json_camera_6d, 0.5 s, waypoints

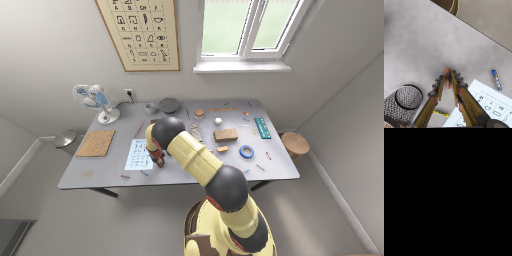R -240 278 1002, -1 61 79, -83 44 -35, 21. Base. Head -3 53. Camera 992, 0 -60 -80
{"arm": {"position": [-0.240, 0.278, 1.002], "rotation": [0.562, 0.660, -0.499, -0.827, 0.441, -0.348], "gripper": 0.021}, "base": [0.000, 0.000, 0.000], "head": [-0.050, 0.921]}

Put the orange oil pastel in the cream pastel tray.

{"arm": {"position": [-0.241, 0.278, 1.002], "rotation": [0.562, 0.659, -0.500, -0.827, 0.441, -0.348], "gripper": 0.007}, "base": [0.000, 0.000, 0.000], "head": [-0.050, 0.921]}
